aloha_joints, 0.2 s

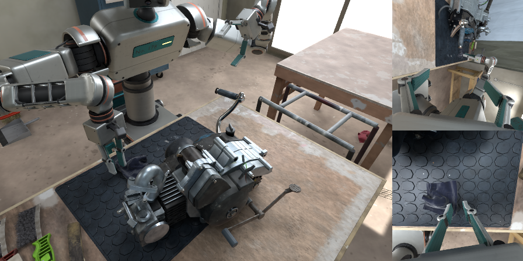R joints 124 75 -91 123 -124 113 -3, 526 -405 39, 10 0 -100, 24 -97 2, 30. L joints 87 48 -26 122 -93 95 40, 500 126 259, 4 -86 -52, -11 -52 85, 144. Torso joints 130. Camera 1092 -624 654, -54 55 -64, 69 72 3
[1.517, 0.835, -0.447, 2.128, -1.626, 1.660, 0.693, 1.00, 2.159, 1.310, -1.581, 2.142, -2.167, 1.974, -0.054, 0.21, 0.130]

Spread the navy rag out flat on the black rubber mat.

[1.518, 0.835, -0.447, 2.127, -1.626, 1.660, 0.692, 1.00, 2.235, 1.254, -1.598, 2.123, -2.137, 2.039, -0.003, 0.18, 0.130]
